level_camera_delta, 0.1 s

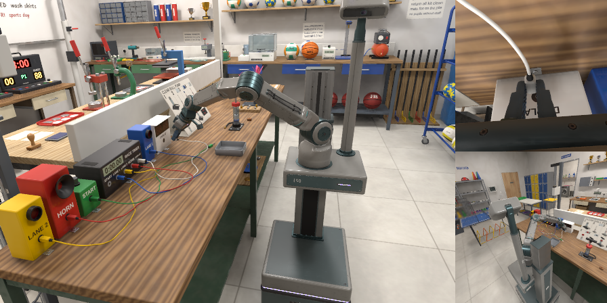R -292 549 1507, -52 83 20, -33 2 -94, 13. Base. Camera 618, -1 39 92, 100 4 0

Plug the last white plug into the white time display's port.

R486507501500492500487
